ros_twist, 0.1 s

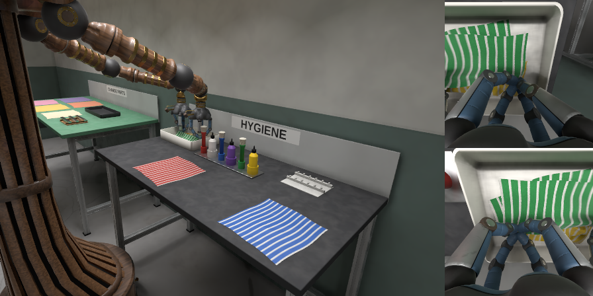R 810 -22 48, -1 0 -100, 71 71 0, 1, tips 0 -15 173, 13 -4 172, -1 6 171, -11 -1 172. L 807 165 48, 0 0 -100, -71 71 0, 0, tips 0 3 181, 15 0 172, 4 -11 174, -9 -7 183. Base. Camera -206 -1243 529, 66 67 -33, 72 -70 2

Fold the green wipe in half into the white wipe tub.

right_twist: {linear: {x: 0.019, y: 0.002, z: -0.007}, angular: {x: 0.00, y: 0.00, z: 0.00}}
right_gripper: {position: 0.000}
right_thumb: {thumb_x: 0.000, thumb_y: 0.000, thumb_z: 0.000}
right_index: {index_x: 0.000, index_y: 0.000, index_z: 0.000}
right_middle: {middle_x: 0.000, middle_y: 0.000, middle_z: 0.000}
right_ring: {ring_x: 0.000, ring_y: 0.000, ring_z: 0.000}
left_twist: {linear: {x: 0.018, y: 0.000, z: -0.009}, angular: {x: 0.00, y: 0.00, z: 0.00}}
left_gripper: {position: 0.000}
left_thumb: {thumb_x: 0.000, thumb_y: 0.000, thumb_z: 0.000}
left_index: {index_x: 0.000, index_y: 0.000, index_z: 0.000}
left_middle: {middle_x: 0.000, middle_y: 0.000, middle_z: 0.000}
left_ring: {ring_x: 0.000, ring_y: 0.000, ring_z: 0.000}
cmd_vel: {linear: {x: 0.000, y: 0.000}, angular: {z: 0.00}}
